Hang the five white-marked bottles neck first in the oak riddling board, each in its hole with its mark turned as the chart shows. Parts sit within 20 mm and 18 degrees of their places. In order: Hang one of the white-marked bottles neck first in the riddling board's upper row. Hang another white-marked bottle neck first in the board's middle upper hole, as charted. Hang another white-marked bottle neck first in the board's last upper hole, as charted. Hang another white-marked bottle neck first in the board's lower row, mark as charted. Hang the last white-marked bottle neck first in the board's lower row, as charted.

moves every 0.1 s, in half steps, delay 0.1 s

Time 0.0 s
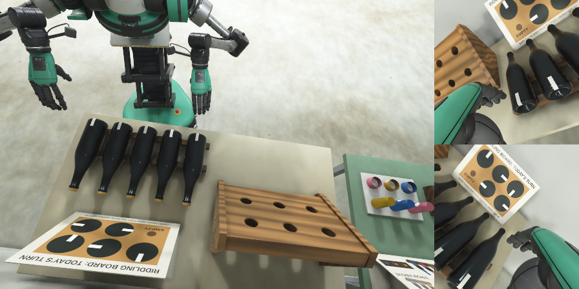C565 R386660367500600500507500400096t515488623i521606624m504606625r487607622l472604602e314649424 L497680381500600499493501600096t515512623i521394624m504394625r488393622l472396602e541678461

hold
B500501499
B500505498
B501511495
B502516493
B502521491
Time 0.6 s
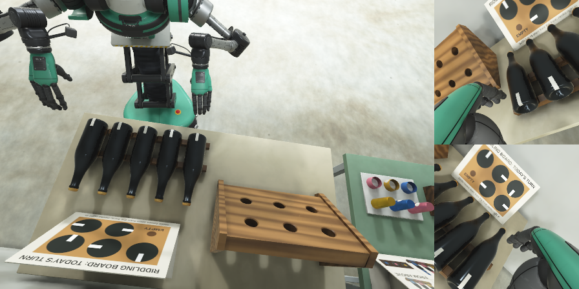C565 R388660368501600499506499400096t515488623i521606624m504606625r487607622l472604602e317649425 L499680380500600499494501600096t515512623i521394624m504394625r488393622l472396602e545678459

B502526488
B503532485
R502498501 B504536484
B504541482
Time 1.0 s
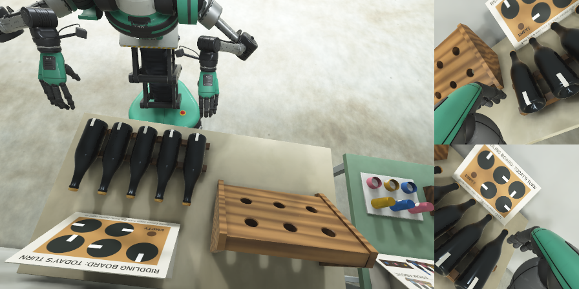C565 R395660369501600499502499400096t515488623i521606624m504606625r487607622l472604602e328649429 L507680377500600499498501600096t515512623i521394624m504394625r488393622l472396602e557678454

B504545480
B505549477
B506553476
B506556474
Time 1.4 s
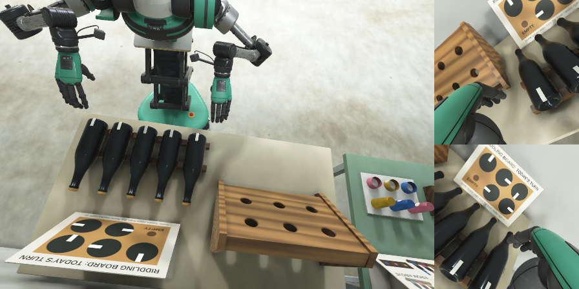C565 R406660370500600499497499400096t515488623i521606624m504606625r487607622l472604602e340649433 L518680372500600499503501600096t515512623i521394624m504394625r488393622l472396602e570678448

B506559473
B506562472
B507565471
B507566470
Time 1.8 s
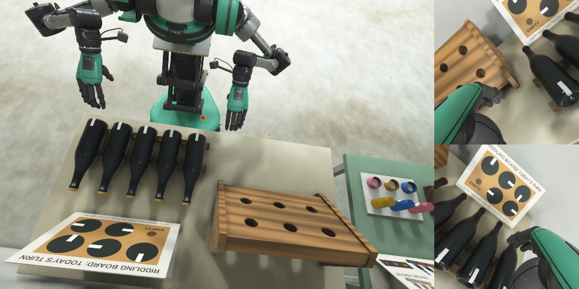C565 R424660370500600499488499401096t515488623i521606624m504606625r487607622l472604602e367649440 L535680363500600499512501599096t515512623i521394624m504394625r488393622l472396602e597678431

B507568469
B507569469
B508570469
B508570469
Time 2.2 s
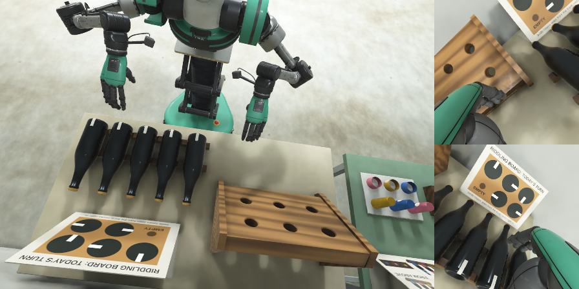C565 R442660369500600499479499402096t515488623i521606624m504606625r487607622l472604602e392649444 L552680351499600499521501598096t515512623i521394624m504394625r488393622l472396602e620678414

B508570468
B507569468
B507568469
B507566470
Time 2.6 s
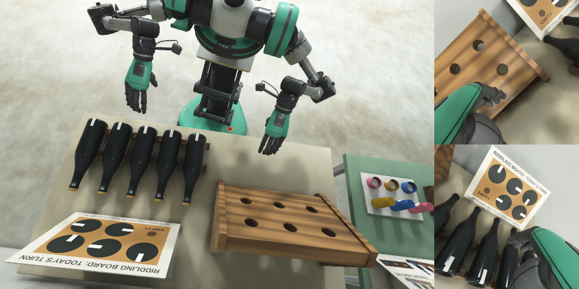C565 R461660366500600499470500405096t515488623i521606624m504606625r487607622l472604602e417649446 L569680338499600499531501595096t515512623i521394624m504394625r488393622l472396602e642678394

B507565471
B507563472
B507560472
B506557474
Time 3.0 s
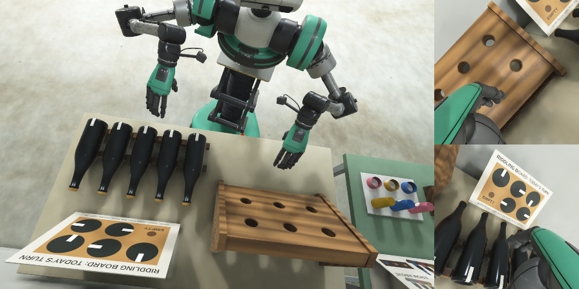C565 R477660362500600499462499408096t515488623i521606624m504606625r487607622l472604602e441649445 L583680324499600499539501592096t515512623i521394624m504394625r488393622l472396602e660678374

B505554476
B505550477
L499498502 B505546479
B504542481
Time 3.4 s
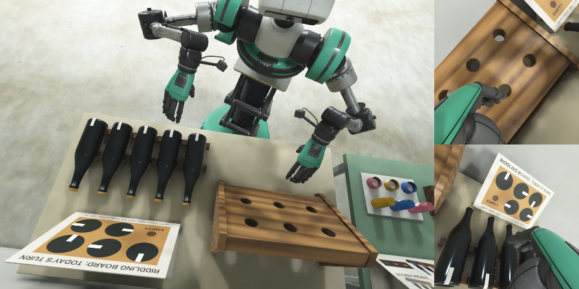C565 R491660357500600499455499411096t515488623i521606624m504606625r487607622l472604602e459649443 L593680313499600500545501589096t515512623i521394624m504394625r488393622l472396602e673678357

B503538483
B503533485
B503528487
B502523490
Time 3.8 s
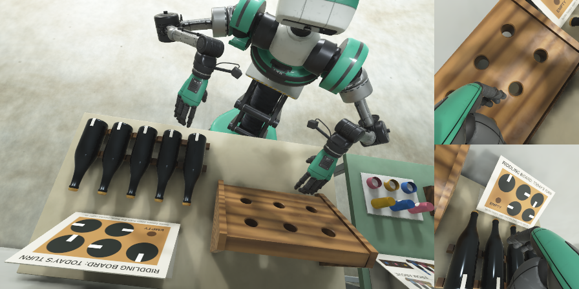C565 R500660354500600499451499413096t515488623i521606624m504606625r487607622l472604602e472649441 L600680304499600500549501587096t515512623i521394624m504394625r488393622l472396602e681678346

B501517492
B501512495
B501507497
hold
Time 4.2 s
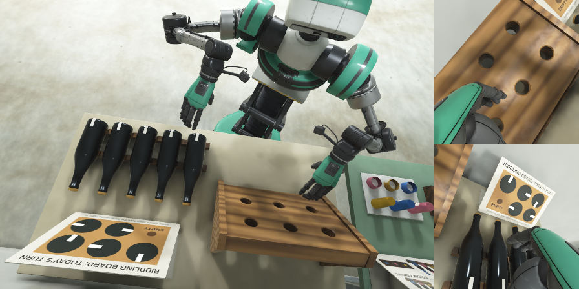C565 R503660352500600499449499414096t515488623i521606624m504606625r487607622l472604602e476649440 L602680300499600500551501586096t515512623i521394624m504394625r488393622l472396602e684678341

hold
hold
hold
hold
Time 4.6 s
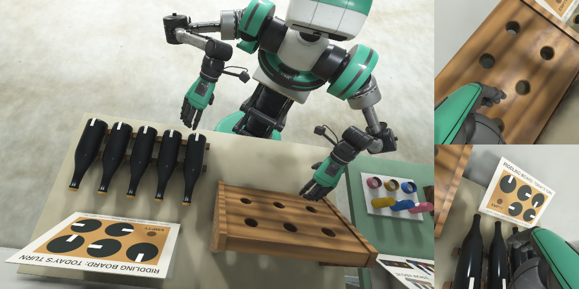C565 R503660352500600499449499414096t515488623i521606624m504606625r487607622l472604602e476649440 L602680300499600500551501586096t515512623i521394624m504394625r488393622l472396602e684678341

L484502506500502500500t500499500i500501500m500501500r500502500l500501501
L462504513498506499500t500496501i500502501
L438504521497516498500t500499500i500501500r500501500
L418504529495526497500m500501500
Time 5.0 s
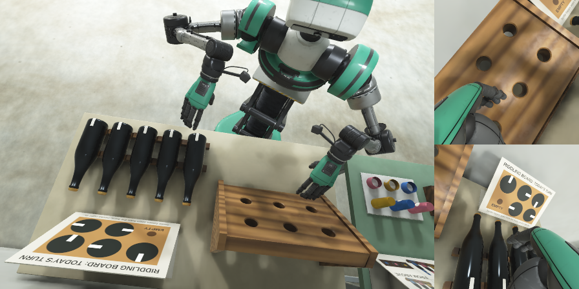C565 R503660352500600499449499414096t515488623i521606624m504606625r487607622l472604602e476649440 L597681302500600499554501584096t515510624i521396625m504394625r488395622l472397603e679679338

L401506537489538498500
L388508541486546500500
L383510542483548503500
L380512542484548506500
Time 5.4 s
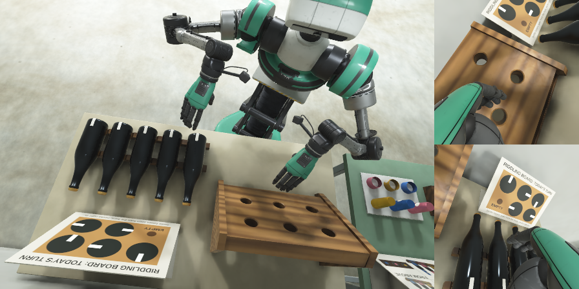C565 R503660352500600499449499414096t515488623i521606624m504606625r487607622l472604602e476649440 L575682310500600491576506565096t515511623i521396624m504395625r488395622l472397603e663683333

L383512542484546506500
L383514542486544507500
L384516540487544508500
L383518537488546511500
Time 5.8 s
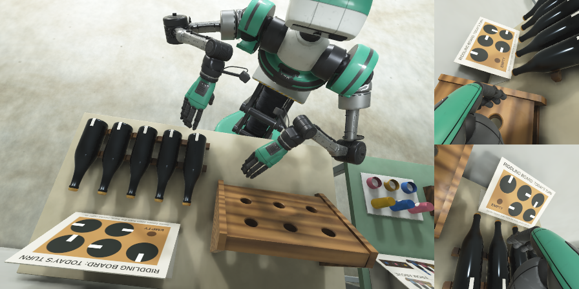C565 R503660352500600499449499414096t515488623i521606624m504606625r487607622l472604602e476649440 L550685318492598481593514535096t515511623i521396624m504395625r488395622l472397603e647685331

L385520536487546513500
L386524534488546514500
L385528531491540513500
L390532527494532513500
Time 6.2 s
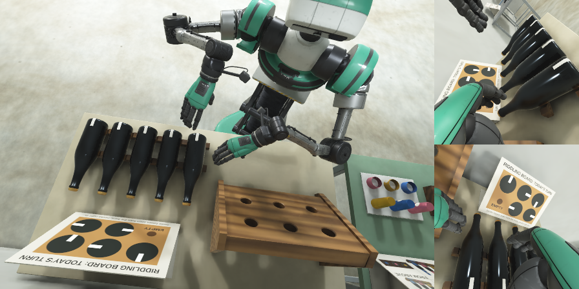C565 R503660352500600499449499414096t515488623i521606624m504606625r487607622l472604602e476649440 L525690326478595477597523502096t515511623i521396624m504395625r488395622l472397603e632686333

L406538519496520509500
L424540509498508506500
L450534503
L475526498501500503500
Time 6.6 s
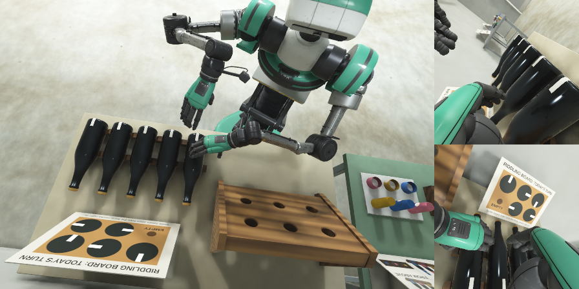C565 R503660352500600499449499414096t515488623i521606624m504606625r487607622l472604602e476649440 L505697330472593478596527489096t515511623i521396624m504395625r488395622l472397603e621686337

L492514497
L499506497
hold
hold
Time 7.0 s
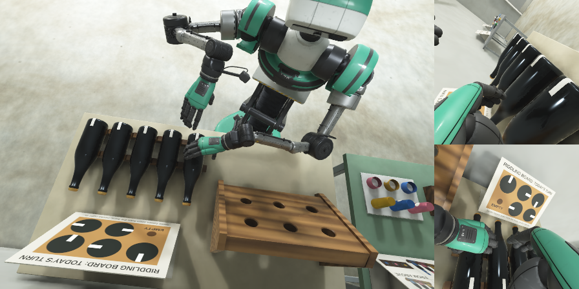C565 R503660352500600499449499414096t515488623i521606624m504606625r487607622l472604602e476649440 L503700330471593478596527489096t515511623i521396624m504395625r488395622l472397603e621687338

hold
hold
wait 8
L496508502
L493522503
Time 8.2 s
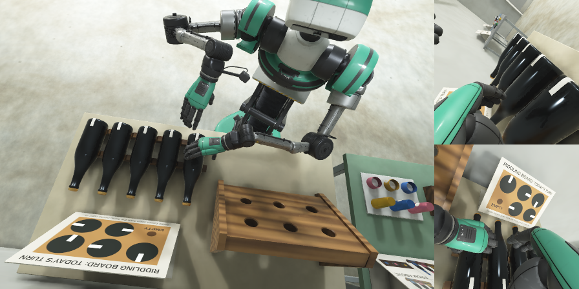C565 R503660352500600499449499414096t515488623i521606624m504606625r487607622l472604602e476649440 L503701330471593478596527489096t515511623i521396624m504395625r488395622l472397603e621687338

L488540504
L483552503499500502500
L479558505
L481558507
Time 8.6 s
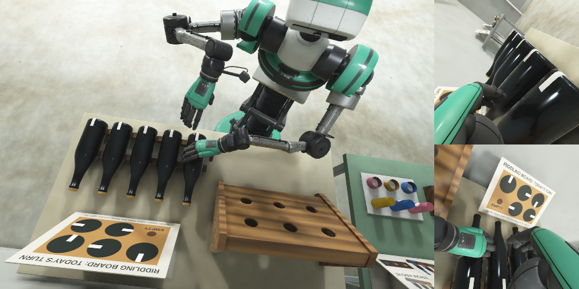C565 R503660352500600499449500414096t515488623i521606624m504606625r487607622l472604602e476649440 L500711330470593478595528489096t515511623i521396624m504395625r488395622l472397603e619690341

L485552504
L489544502
L492530502
L496518502
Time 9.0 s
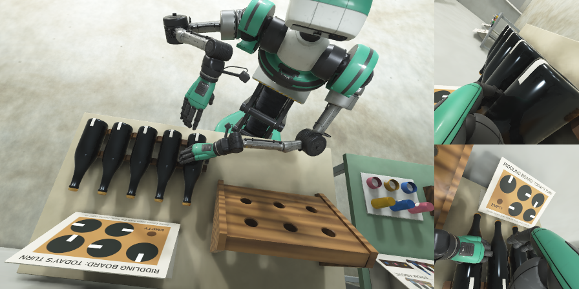C565 R503660352500600499449499414096t515488623i521606624m504606625r487607622l472604602e476649440 L497720331470593478595528489096t515511623i521396624m504395625r488395622l472397603e618692344

L499506502
hold
hold
hold
L500500500
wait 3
L500500500t500492501i500507501m500504500r500504500l500501501
L500502500t500491501i500508501m500505500r500505500l500502501
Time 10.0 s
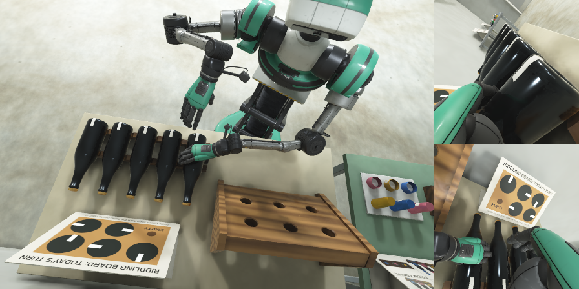C565 R503660352500600499449499414096t515488623i521606624m504606625r487607622l472604602e476649440 L497721331470593478595528489096t515510623i521396624m504395625r488395622l472397603e617692344

L498502499t500492501i500507501m500505500r500505500l500503502
L500502500t500494500i500499500m500505500r500505500l500504502
L500502500t500494500m500505500r500505500l500504502
L500504500t499500500m500505500r500505500
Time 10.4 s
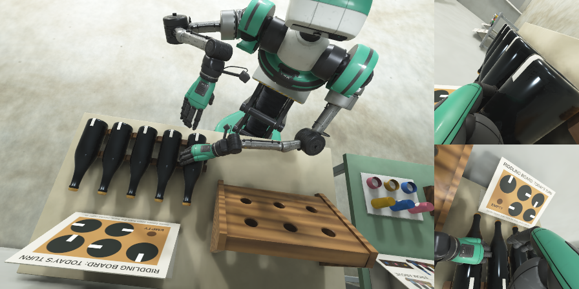C565 R503660352500600499449499414096t515488623i521606624m504606625r487607622l472604602e476649440 L496722331470593478595528489084t515500624i521401625m504402625r488402622l472402605e617692344

L500502500m500505500r500501500
Lt500497500i500502500m499500500l500503501
Lt501482500i500509501m500503500r500503500
Lt502468498i500516502m500507500r500504501
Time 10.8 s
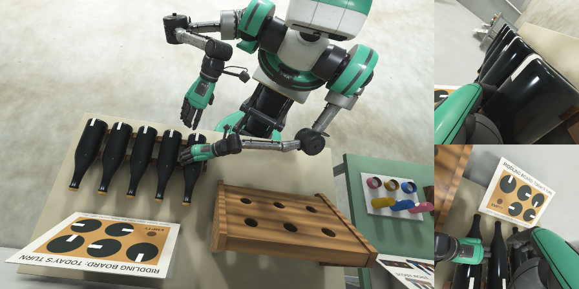C565 R503660352500600499449499414096t515488623i521606624m504606625r487607622l472604602e476649440 L496722331470593478595528489080t515498624i521402625m504405625r488403621l472405607e617692345

Lt502459495i499520502m501512500r500507501l500502501
hold
R499500502r500499500l500499501 L500498500t502459493i500519501m500513499l500505502
R492508504506494502500t500505501i500498501m500499500 L502492501l500503501
R482518509516486501500t500501500i500499500r500499500 L502482504
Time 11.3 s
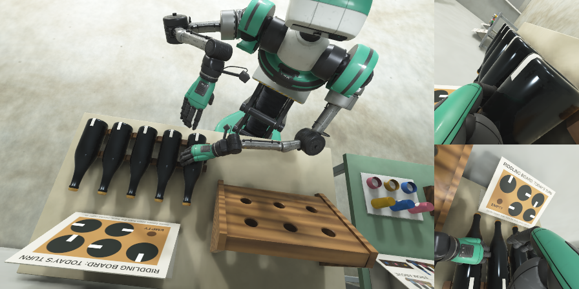C565 R502661352500600501451501413096t515489623i521605624m504606625r487606622l472603603e476649440 L496722331470593477595528488076t515497624i521406625m504406625r487404622l472406607e617692344

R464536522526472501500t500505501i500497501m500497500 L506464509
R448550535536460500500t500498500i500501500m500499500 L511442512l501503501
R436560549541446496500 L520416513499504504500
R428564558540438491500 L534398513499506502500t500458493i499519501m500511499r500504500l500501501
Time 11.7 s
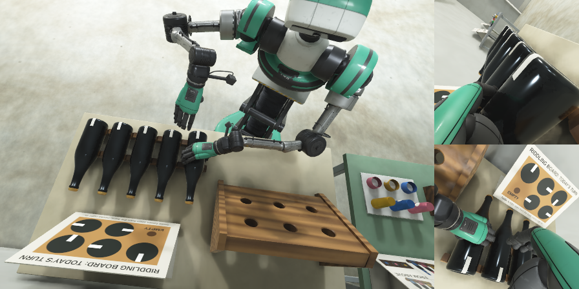C565 R492671360497597525477524406096t515490624i521604625m504604625r487605622l472603603e476650446 L499715333470593478595528488077t518498624i521406625m504406625r487405622l473408608e619692343

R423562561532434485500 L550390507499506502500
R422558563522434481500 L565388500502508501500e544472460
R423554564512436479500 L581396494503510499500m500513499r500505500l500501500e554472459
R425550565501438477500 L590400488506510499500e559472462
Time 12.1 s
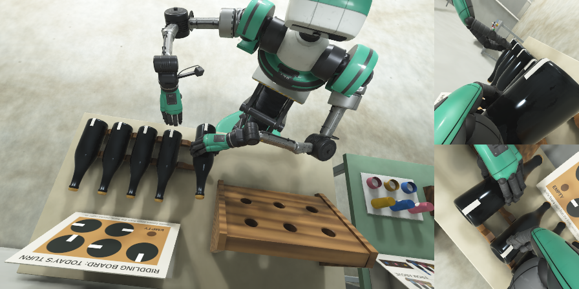C565 R475684373493592539526540412096t515489623i521604625m504604625r487605622l472603603e477652455 L512695333469593480594528483078t519498624i521405626m504405625r487406622l473409609e628687335

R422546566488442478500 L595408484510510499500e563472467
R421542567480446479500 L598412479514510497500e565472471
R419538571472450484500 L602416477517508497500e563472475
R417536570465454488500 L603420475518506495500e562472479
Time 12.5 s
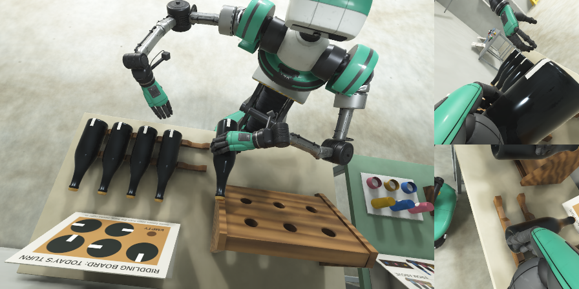C565 R458694387494597524564522426096t515489623i521604625m504605625r487605622l472603603e478651465 L532679329469595490594528479078t519498624i521405626m504405625r487406622l473411609e642682330

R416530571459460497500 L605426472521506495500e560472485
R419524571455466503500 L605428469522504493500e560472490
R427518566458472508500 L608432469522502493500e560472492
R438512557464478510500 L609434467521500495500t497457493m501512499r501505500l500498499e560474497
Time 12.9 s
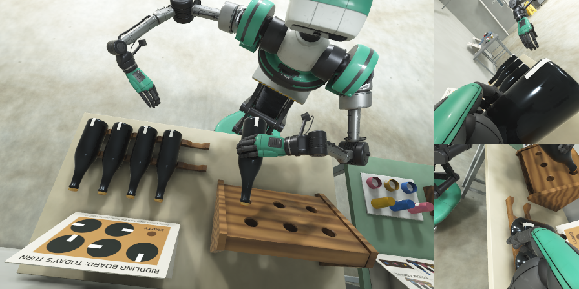C565 R440699400491599492581503441096t515489623i521604625m504605625r487605622l472603603e481647474 L554667323473596505594527480078t519498624i521405626m503405625r487406622l473411609e655677328

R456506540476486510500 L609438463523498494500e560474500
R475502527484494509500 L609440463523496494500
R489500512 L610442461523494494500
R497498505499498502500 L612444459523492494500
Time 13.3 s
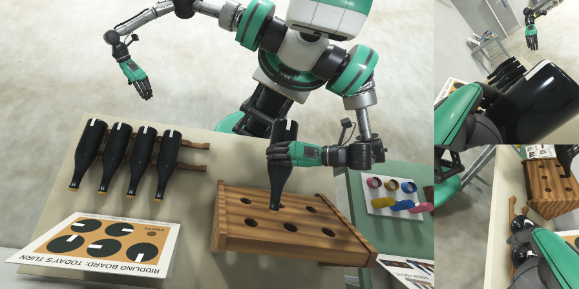C565 R433700406486597478584500446096t515489623i521604625m504605625r487605622l472603603e482645477 L577657315477595519596526486078t517498624i521405626m504405625r487406621l473410609e667672328

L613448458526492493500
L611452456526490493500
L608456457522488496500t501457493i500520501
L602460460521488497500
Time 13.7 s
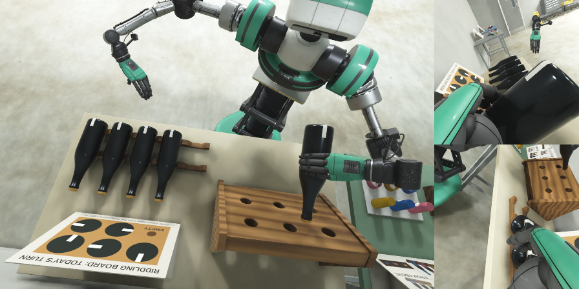C565 R433700405486597478585500447096t515489623i521604625m504605625r487605622l472603603e482646476 L600649306479592534597523498078t516498624i520405626m504405625r487406621l472409609e677667331

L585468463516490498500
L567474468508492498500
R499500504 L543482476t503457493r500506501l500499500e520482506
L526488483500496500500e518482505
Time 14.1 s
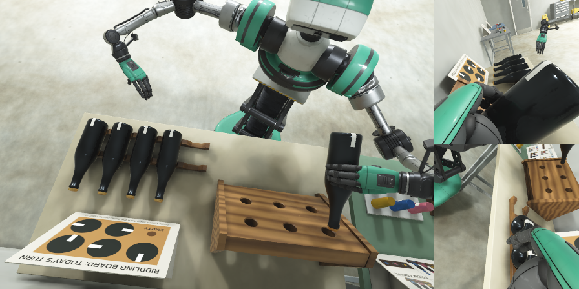C565 R434700405486597478585500447096t515489623i521604625m504605625r487605622l472603603e482646476 L614646300478589539597522505078t516498624i520405626m504405625r487406621l472409609e683663332

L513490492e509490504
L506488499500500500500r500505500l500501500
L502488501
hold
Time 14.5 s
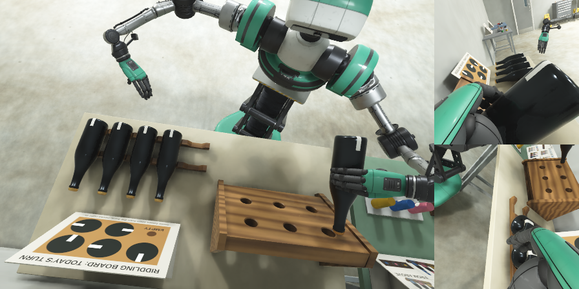C565 R433700406486597478585500447096t515489623i521604625m504605625r487605622l472603603e482646476 L615647298478589539597522505078t516498624i520405626m504405625r487406622l472410609e684662333

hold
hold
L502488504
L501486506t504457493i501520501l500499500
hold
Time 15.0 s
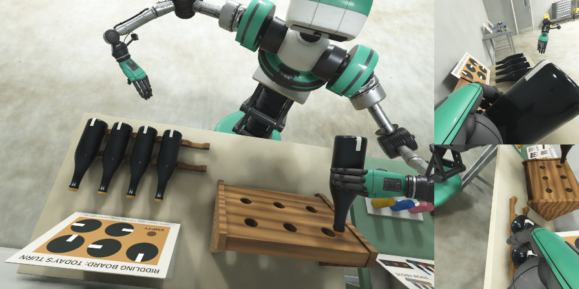C565 R433700406486597478585500447096t515489623i521604625m504605625r487605622l472603603e482646476 L615646298478589539597522505078t517498624i520405626m504405625r487406622l472410609e684662333

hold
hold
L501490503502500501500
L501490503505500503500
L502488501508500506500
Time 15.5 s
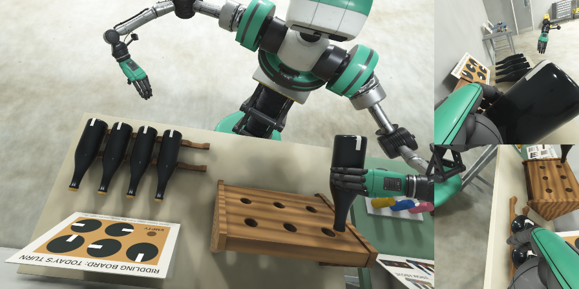C565 R433700406486597478585500447096t515489623i521604625m504605625r487605622l472603603e482646476 L615646299477589540597522506078t517498624i521405626m504405625r487406622l472409609e684662333

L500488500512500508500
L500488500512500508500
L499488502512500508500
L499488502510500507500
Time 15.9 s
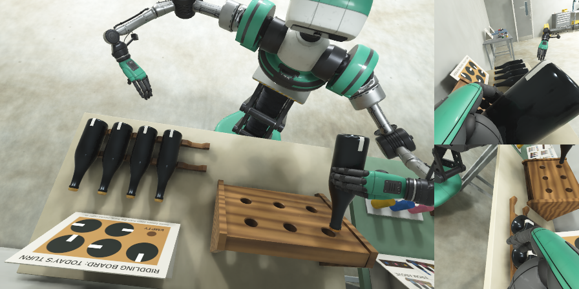C565 R433700406486597479585500447096t515489623i521604625m504605625r487605622l472603603e482646476 L615646299473584547596527507078t517498624i521405626m504405625r487406622l472409609e683664333

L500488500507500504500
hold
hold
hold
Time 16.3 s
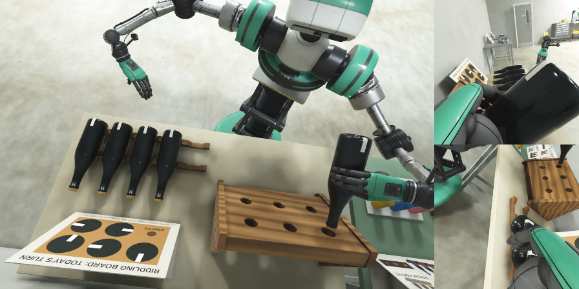C565 R433700406486597478585500447096t515489623i521604625m504605625r487605622l472603603e482646476 L615645298471581551595529509078t517498624i521405626m504405625r487406622l472409609e682664332

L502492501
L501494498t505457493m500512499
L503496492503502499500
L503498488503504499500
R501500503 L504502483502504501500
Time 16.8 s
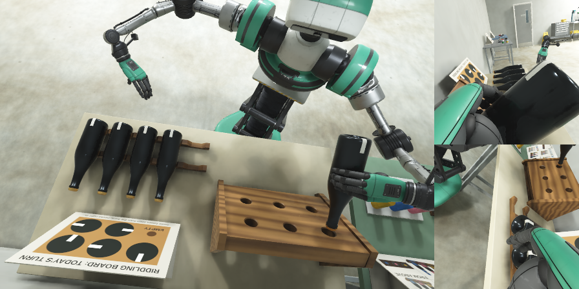C565 R433700406486597478585500447096t515489623i521604625m504605625r487605622l472603603e482646476 L615646297472581552596528508078t517498624i521405626m503405625r487406622l472409609e681664332

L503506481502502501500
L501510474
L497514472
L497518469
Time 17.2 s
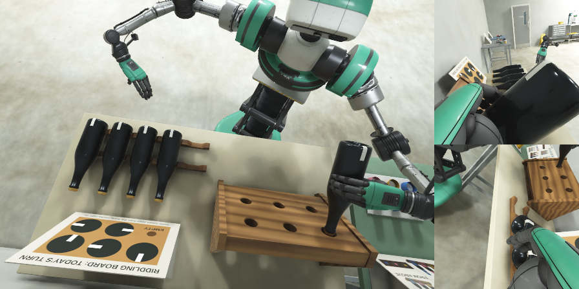C565 R434700406486597478585500447096t515489623i521604625m504605625r487605622l472603603e482646477 L615650292472580553596529507078t517498624i521405626m503405625r487406622l472409609e677665330

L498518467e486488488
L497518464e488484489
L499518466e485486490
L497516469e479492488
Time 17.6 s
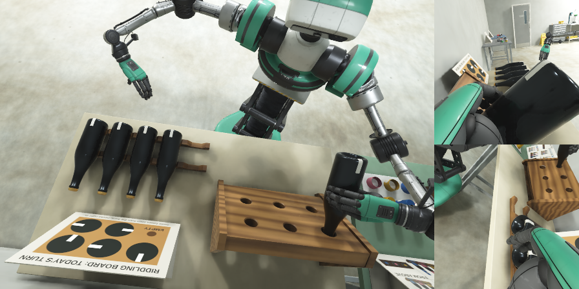C565 R434700406486597479585500447096t515489623i521604625m504605625r487605622l472603603e482646477 L614656284472580553596529507078t517498624i521405626m503405625r487406622l472409609e674663327

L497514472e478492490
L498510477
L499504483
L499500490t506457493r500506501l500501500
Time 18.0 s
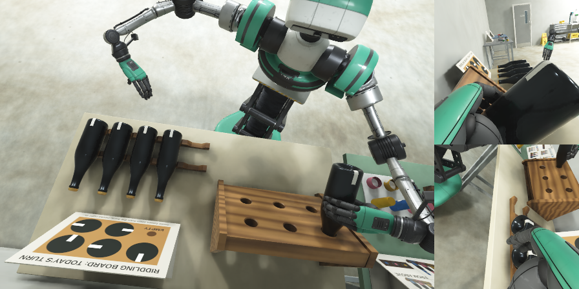C565 R433700406486597478585500447096t515489623i521604625m504605625r487605622l472603603e482646477 L613661278472580553595529507078t517498624i521405626m503405625r487406621l472409609e670662325

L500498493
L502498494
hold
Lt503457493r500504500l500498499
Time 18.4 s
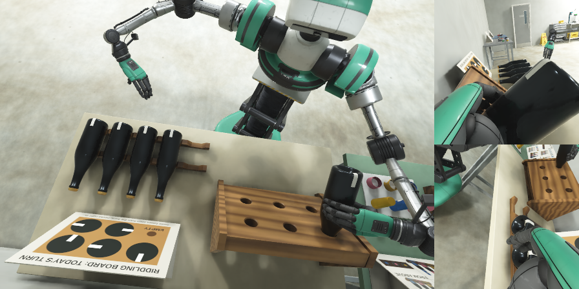C565 R433700406486597478585500447096t515489623i521604625m504605625r487605622l472603603e482646477 L613661277472580553595529506078t519498624i521405626m504405625r487406622l472410609e669661325

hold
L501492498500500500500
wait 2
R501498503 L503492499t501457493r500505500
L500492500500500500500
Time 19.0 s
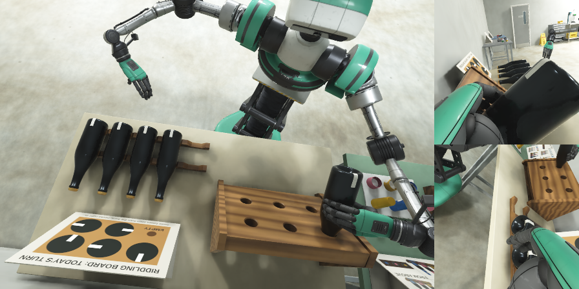C565 R434700406486597478585500447096t515489623i521604625m504605625r487605622l472603603e482646477 L613661277472580553595530505078t520498624i521405626m503405625r487406622l472411609e669661325

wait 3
Lt500458494i500519501
L502498501t500480500i500509501m500505500r500502500l500499500
Lt501500500i500499500m500499500r500499500l500499500
Lt500501500
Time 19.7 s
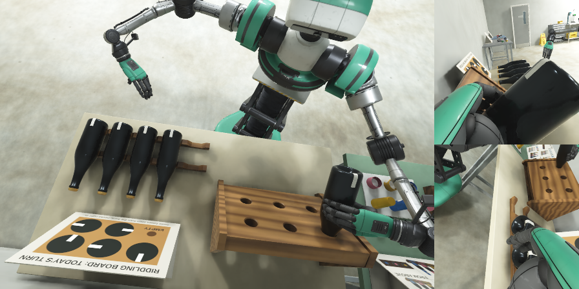C565 R434700406486597478585500447096t515489623i521604625m504605625r487605622l472603603e482645477 L613661277472580553595530505080t519499624i521404626m503405625r487406622l472410609e669661325

L500498500t500501500i500498500m500498500r500498500l500498499
Lt500501500i500498500m500498500r500497500l500498499
Lt500502500i500497500m500496500r500496500l500496499
Lt499508500i500494500m500492500r500492500l500489496
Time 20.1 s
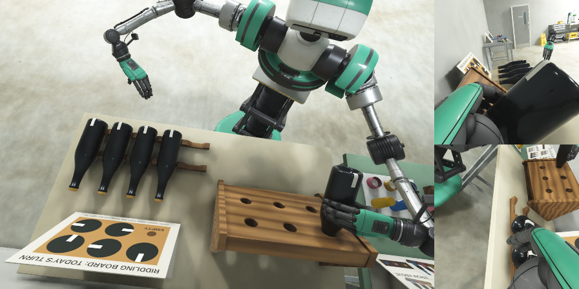C565 R434700406486597478585500447096t515489623i521604625m504605625r487605622l472603603e482645477 L613661277472580553595530505085t519503624i521402626m503403625r487403622l473411609e668661325

Lt497510499i500494499m501491500r501491500l500491496
R500498500 Lt497506499i500496499m501495500r501494500l500491496
hold
L503494502t498500500m500501500
